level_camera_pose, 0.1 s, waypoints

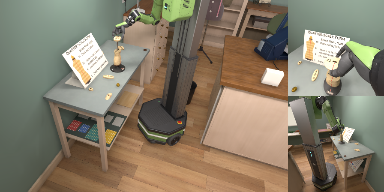R -166 739 1615, -18 88 -45, -95 -3 31, 33, tips 15 14 124, 15 80 125, 7 45 63, -10 43 56. Base. Camera 1811, 4 64 77, 100 -6 0
R458685654482588455405497531033t500500500i500500500m500500500r500500500 B500500500

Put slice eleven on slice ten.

R458685654482588455405496531019t500512499i501488499
